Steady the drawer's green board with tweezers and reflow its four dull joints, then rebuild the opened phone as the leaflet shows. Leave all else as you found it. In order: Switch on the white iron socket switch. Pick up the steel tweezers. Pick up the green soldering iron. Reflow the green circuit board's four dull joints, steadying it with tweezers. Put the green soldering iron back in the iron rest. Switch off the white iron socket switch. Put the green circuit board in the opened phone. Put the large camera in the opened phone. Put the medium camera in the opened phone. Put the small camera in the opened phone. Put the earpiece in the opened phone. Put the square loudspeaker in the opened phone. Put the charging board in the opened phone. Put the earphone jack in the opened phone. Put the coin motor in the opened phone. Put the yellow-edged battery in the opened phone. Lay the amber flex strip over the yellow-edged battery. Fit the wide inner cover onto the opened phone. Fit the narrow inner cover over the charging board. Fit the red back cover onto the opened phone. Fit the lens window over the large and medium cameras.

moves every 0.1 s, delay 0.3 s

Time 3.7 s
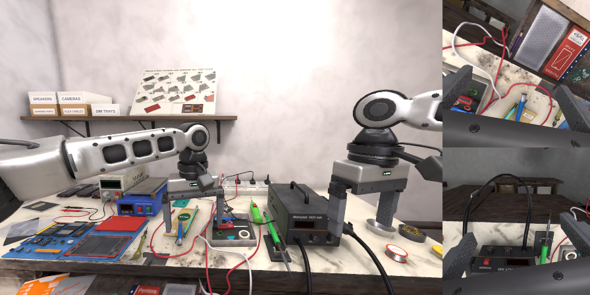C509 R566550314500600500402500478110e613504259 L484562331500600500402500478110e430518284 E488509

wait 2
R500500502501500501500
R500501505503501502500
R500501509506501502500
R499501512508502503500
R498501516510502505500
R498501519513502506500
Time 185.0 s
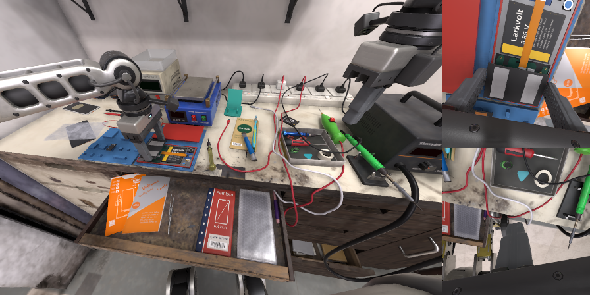C545 R564543311500600500595500531000e619509270 L451580328500600500487500401076e396527280 E492545

hold
hold
hold
L500501500
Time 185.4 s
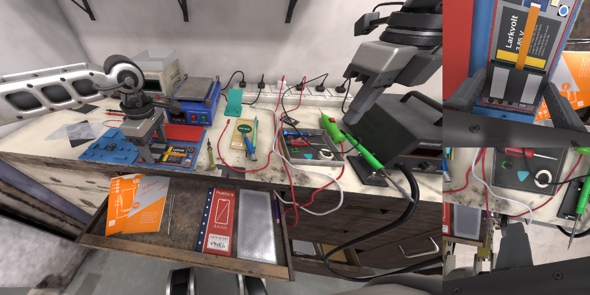C545 R564543311500600500595500531000e619509270 L452581327500600500487500401076e397527280 E492545

L500503500
L500503500
L501502500
hold
L500501500500500500510
L500501500500500500504
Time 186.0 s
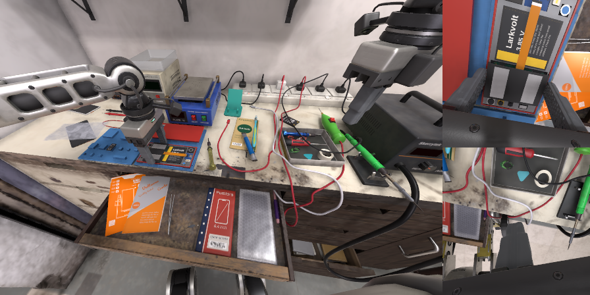C545 R564543311500600500595500531000e619509270 L452582327500600500487500401076e397528280 E492545

L499500500
L497496500
L495493501
L496495501
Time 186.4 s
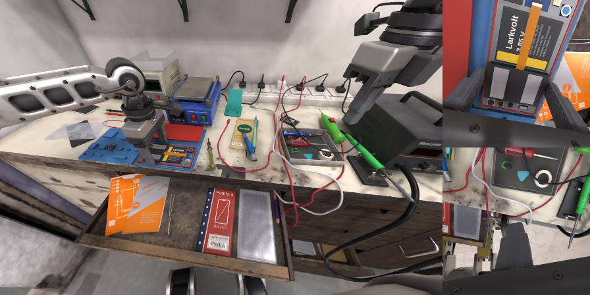C545 R564543311500600500595500531000e619509270 L452583327500600500487500401080e397528281 E492545

hold
hold
L500500500500500500460
L500500500500500500460
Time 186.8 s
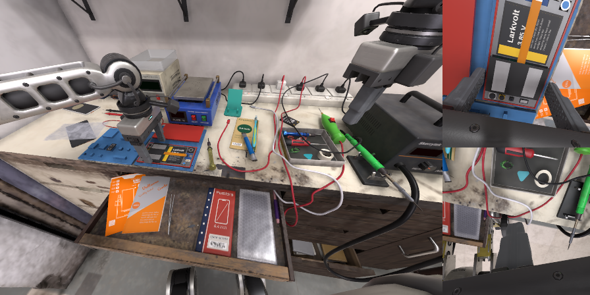C545 R564543311500600500595500531000e619509270 L451581327500600500487500401080e396527280 E492545

L500500500500500500464
hold
hold
L500502500
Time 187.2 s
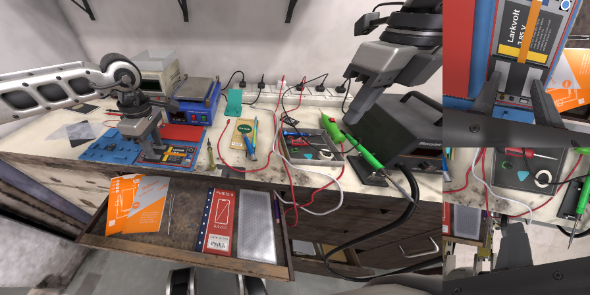C545 R564543311500600500595500531000e619509270 L451581327500600500487500401033e396527280 E492545

L500505500
L500508500
L500508500
L500510500
L500513500e500502500
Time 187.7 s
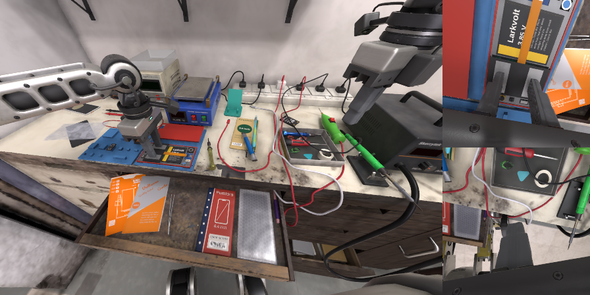C545 R564543311500600500595500531000e619509270 L451582327500600500487500401033e396528280 E492545

hold
hold
L500507500
L500503500
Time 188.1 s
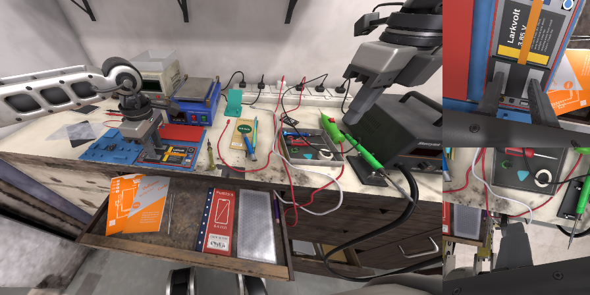C545 R564543311500600500595500531000e619509270 L450582328500600501487501401033e396528280 E492545

L500498500
L498493501
L491486508
L482484516500500500540
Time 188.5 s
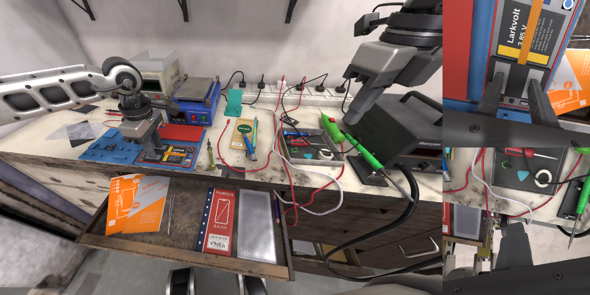C545 R564543311500600500595500531000e619509270 L450582327500600500487500401033e396527280 E492545

L471488527500500500540
L464493534500500500537
L464498533
L470502527
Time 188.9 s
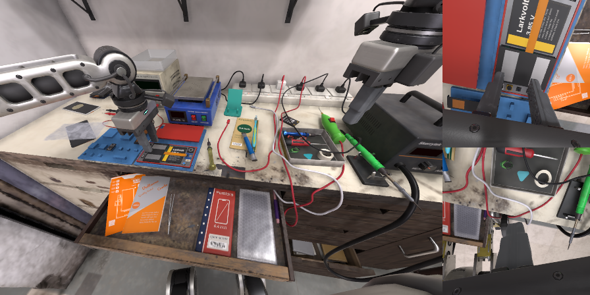C545 R564543311500600500595500531000e619509270 L447577331500600500487500401044e396525279 E492545

L481504517
L491504508
hold
hold
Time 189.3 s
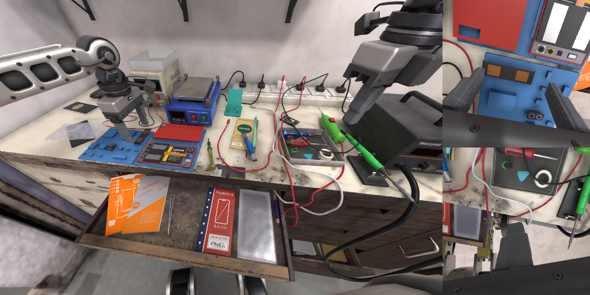C545 R564543311500600500595500531000e619509270 L432576344501600499487500401081e397525281 E492545

hold
hold
hold
L507506500
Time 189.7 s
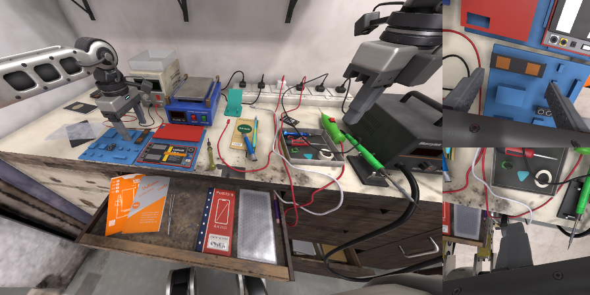C545 R564543311500600500595500531000e619509270 L430577346500600500487500401081e398526281 E492545

L513512499
L510513499
L504508500
L500505500
L500503500
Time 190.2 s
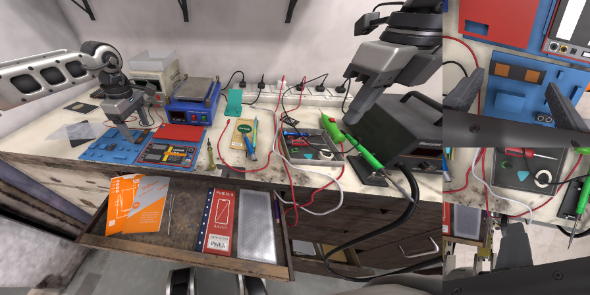C545 R564543311500600500595500531000e619509270 L432579346500600500487500401081e399527282 E492545

hold
L500500500500500500492
hold
hold
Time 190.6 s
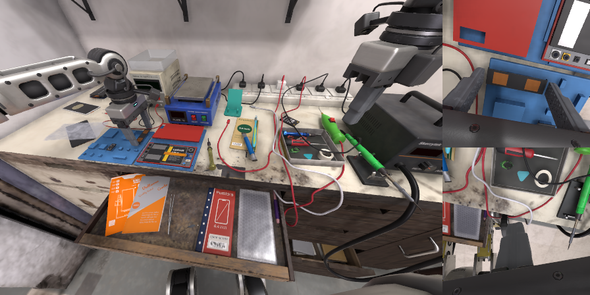C545 R564543311500600500595500531000e619509270 L433582346500600500487500401081e399528282 E492545

hold
L502497500
L505494498
L515492492
L526493486
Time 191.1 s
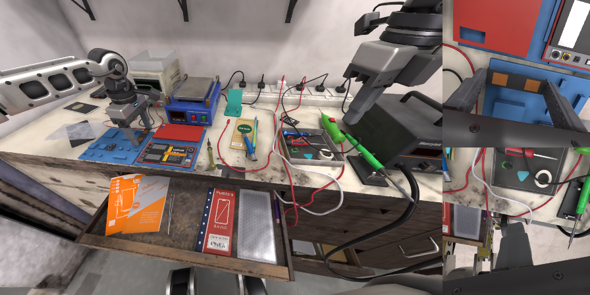C545 R564543311500600500595500531000e619509270 L433582346500600500487500401076e399528282 E492545

L538494480
L545496477
L548498475e512494508
L548501475
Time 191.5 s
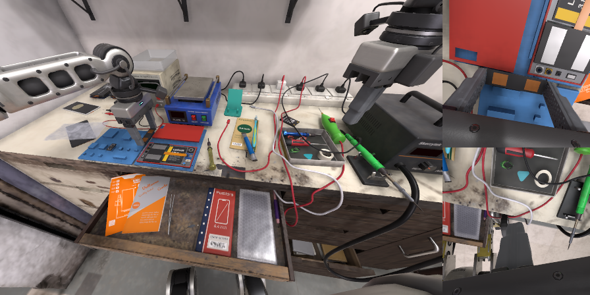C545 R564543311500600500595500531000e619509270 L442579342500600500487500401076e399527283 E492545

L547503475
L544504477
L534505482
L523505488
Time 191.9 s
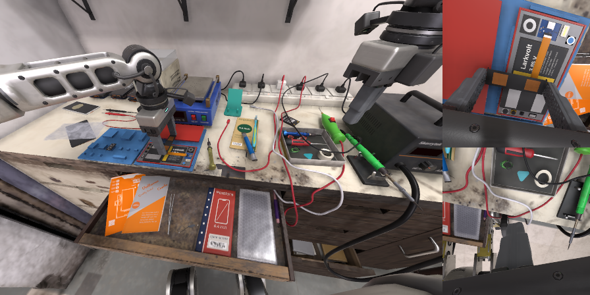C545 R564543311500600500595500531000e619509270 L462578331500600500487500401076e404525286 E492545

L511504494
L504503498
L500502500
hold
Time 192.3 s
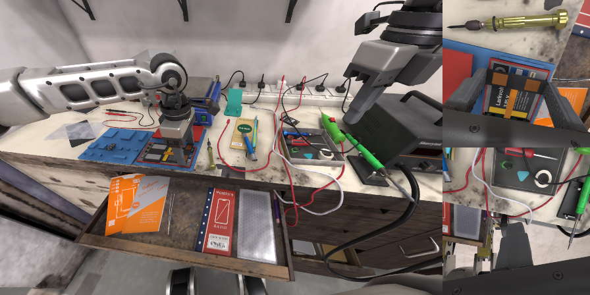C545 R564543311500600500595500531000e619509270 L476580324500600500487500401076e411525290 E492545

hold
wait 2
L500502500
L500503500
L500503500
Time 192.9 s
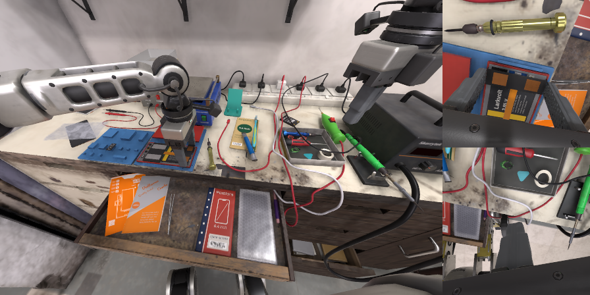C545 R564543311500600500595500531000e619509270 L476581324500600500487500401076e412526290 E492545

L500502500
hold
L500500500500500500510
L500500500500500500504
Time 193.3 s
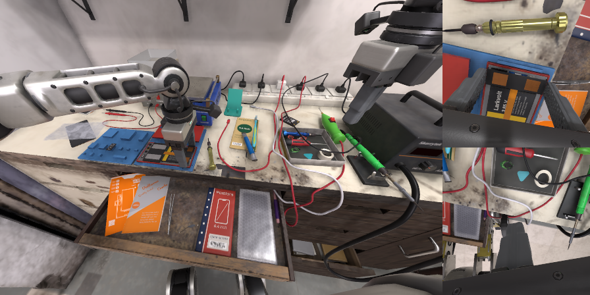C545 R564543311500600500595500531000e619509270 L476582324500600500487500401076e412526290 E492545

hold
L500497500
L500494500
L500495500
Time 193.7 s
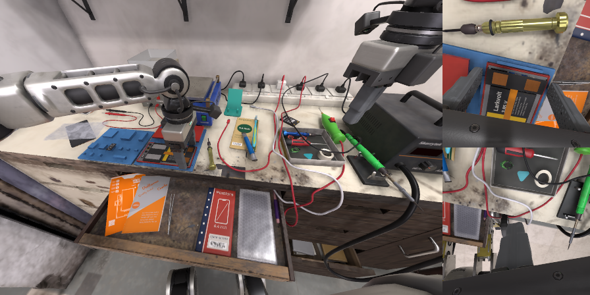C545 R564543311500600500595500531000e619509270 L476582324500600500487500401080e412526290 E492545

hold
hold
L500500500500500500460
L500500500500500500460
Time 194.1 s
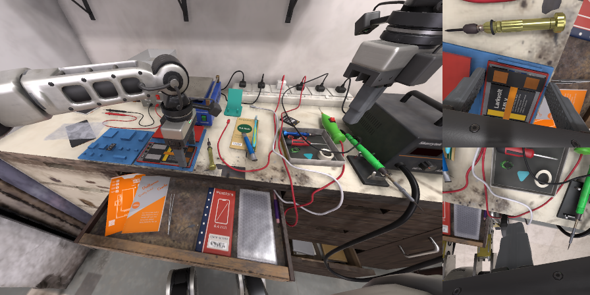C545 R564543311500600500595500531000e619509270 L476580324500600500487500401080e412526290 E492545

L500500500500500500460
L500500500500500500488
hold
hold
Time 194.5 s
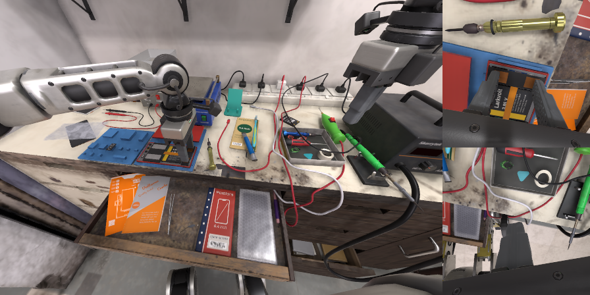C545 R564543311500600500595500531000e619509270 L476580324500600500487500401035e412526290 E492545

L500501500
L500504500
L500507500
L500508500
L500509500
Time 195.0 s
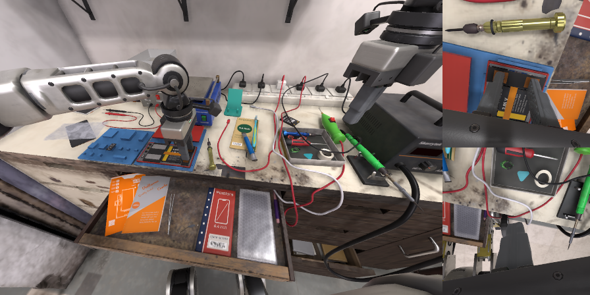C545 R564543311500600500595500531000e619509270 L476581324500600500487500401032e412526290 E492545

L500512500
L500513500
hold
L500512500
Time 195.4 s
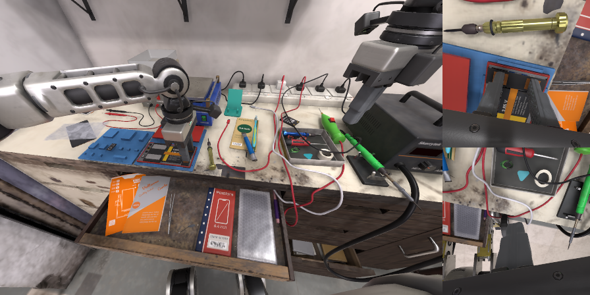C545 R564543311500600500595500531000e619509270 L476582324500600501487501401032e411526291 E492545

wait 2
L500507500
L500503500
L500499500
L500494501
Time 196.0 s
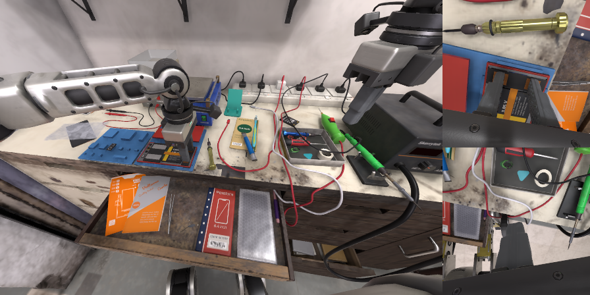C545 R564543311500600500595500531000e619509270 L476582324500600500487500401032e411527291 E492545

L499485503
L496480507500500500540
L488482517500500500540
L480487528500500500540
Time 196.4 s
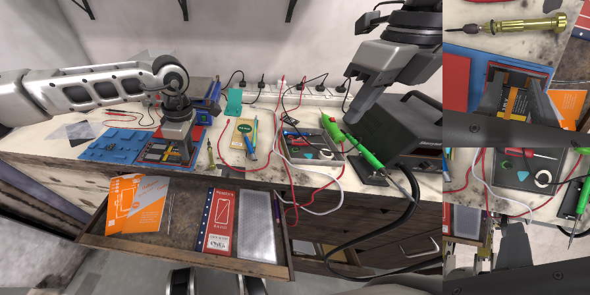C545 R564543311500600500595500531000e619509270 L476580324500600500487500401032e412526290 E492545

L474493536
L472497540
L475501536
L481503528
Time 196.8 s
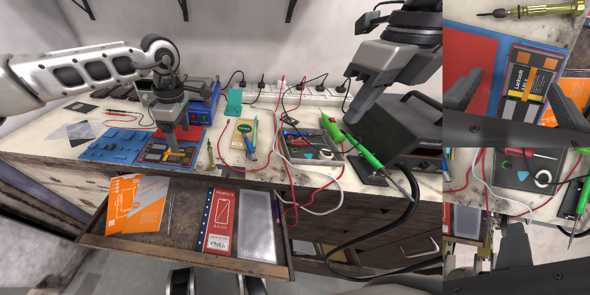C545 R564543311500600500595500531000e619509270 L469573333500600500487500401087e411523290 E492545

L489504517
L495503508
L498502502
hold
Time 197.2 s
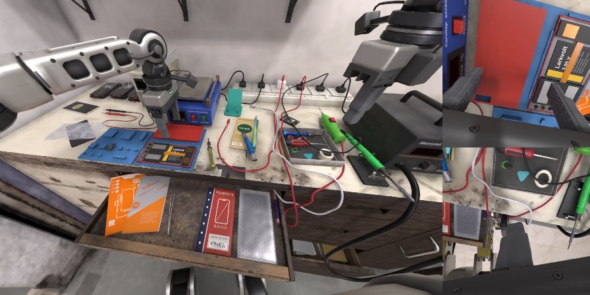C545 R564543311500600500595500531000e619509270 L460573347500600499487499401087e414523291 E492545

hold
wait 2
L505505503503500500500
L509510506506500499500
L511512507506501499500
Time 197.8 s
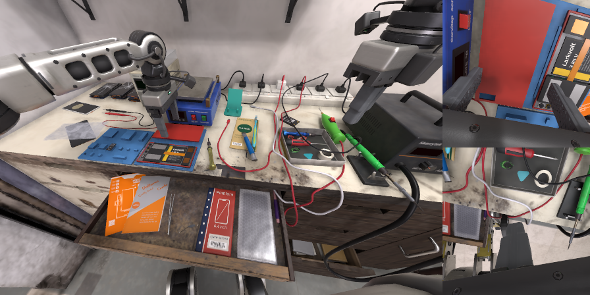C545 R564543311500600500595500531000e619509270 L459574348500600500487500401087e414524291 E492545

L509511507505500500500
L506511504502500500500
L502510501
L500508500498500500500
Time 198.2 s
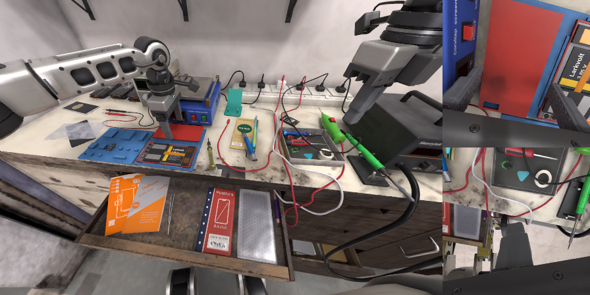C545 R564543311500600500595500531000e619509270 L462577350501600506486506401087e414525292 E492545

L500506500
L500503500499500500500
L500501500499500500500
L500500499498500500500
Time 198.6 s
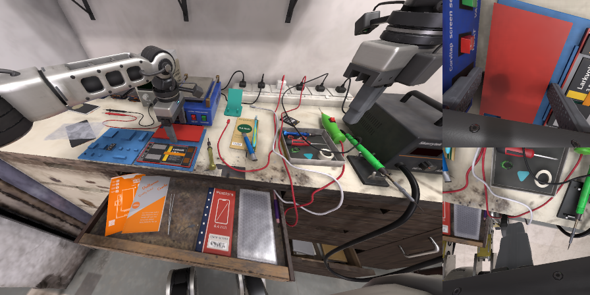C545 R564543311500600500595500531000e619509270 L463582351501600507486507401087e416527292 E492545

L500499498497500500500
L500499498496500501500
L500499498496500501500
hold
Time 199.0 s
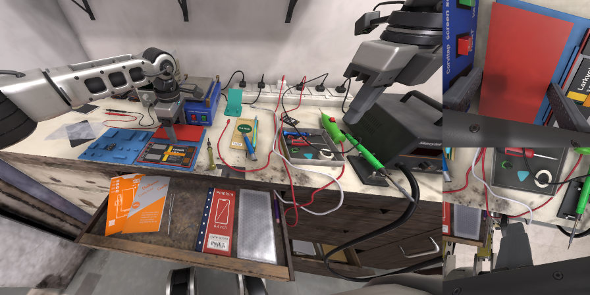C545 R564543311500600500595500531000e619509270 L463582351501600505486505401087e416528293 E492545

L499499499
hold
L500500500500500500491
hold
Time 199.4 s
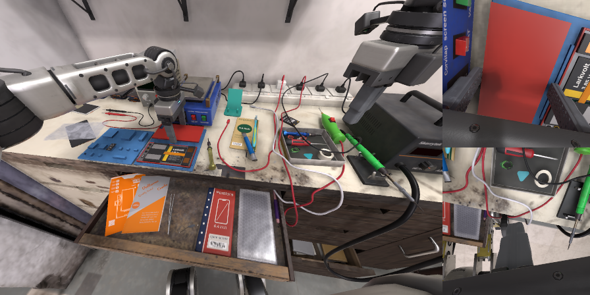C545 R564543311500600500595500531000e619509270 L463582350500600500486500401087e418528293 E492545

hold
hold
hold
hold
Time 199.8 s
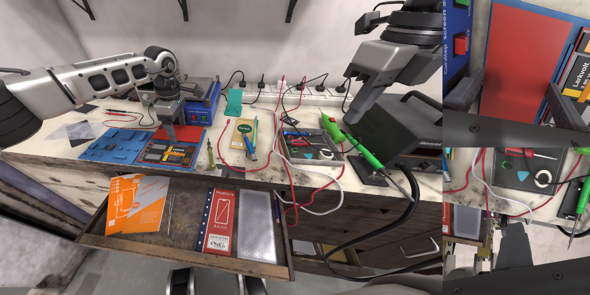C545 R564543311500600500595500531000e619509270 L463582350500600500486500401081e418528293 E492545

L500498498
L499495494
L497491483
L496490470
L494494459
L493499455
